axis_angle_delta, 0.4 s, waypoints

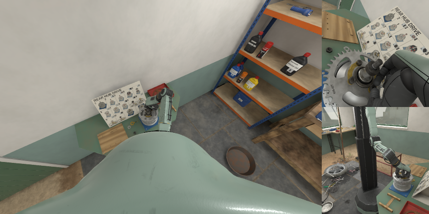R 608 49 145, 0 0 -100, 26 96 0, 0, tips 22 42 130, 24 69 132, 8 52 89, -13 49 79. Base. Head -3 58. Camera 99 -4 992, 53 -3 -85, -5 -100 0

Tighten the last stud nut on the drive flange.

position: 0.0 -0.4 -0.1; rotation: 0.00 0.01 -1.00 28.8; thumb: 0.1 0.8 -0.5; index: 0.1 -0.8 -0.5; middle: 0.0 0.0 -0.7; ring: 0.0 0.0 -0.5
base: 0.0 0.0 0.0
